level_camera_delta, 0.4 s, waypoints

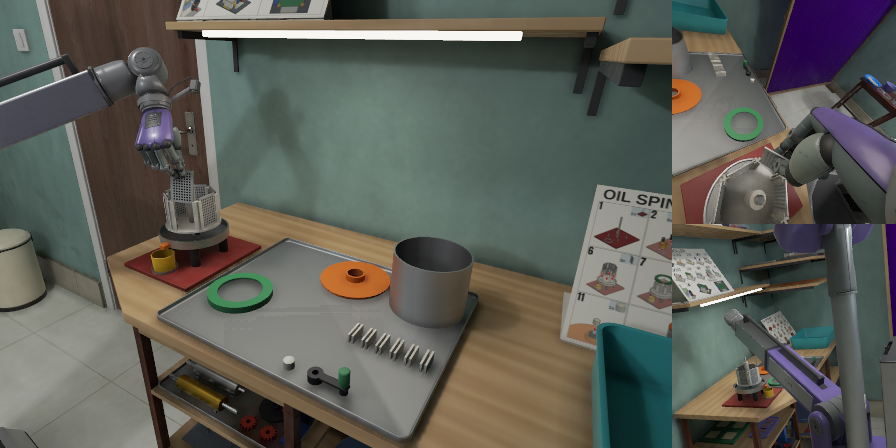R -330 249 844, 22 96 16, 9 14 -99, 0, tips 15 38 122, 21 52 120, 4 52 120, -9 31 78, -18 32 70. Base. Camera 484, 1 39 92, 100 -3 0

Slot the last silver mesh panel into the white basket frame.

R499499500t501509497i499495498m500498500r500500500l500500500 B500500500
